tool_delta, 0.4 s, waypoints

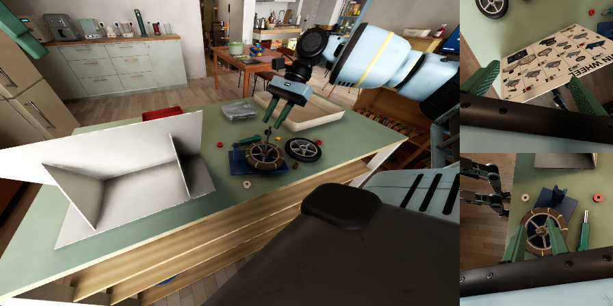R 128 251 409, -41 84 -34, -64 0 76, 32. L -348 41 286, 7 96 28, 97 0 -24, 110. Base. Camera 431, 0 68 73, 100 0 0

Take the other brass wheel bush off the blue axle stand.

R439502595500500500500 L500500500
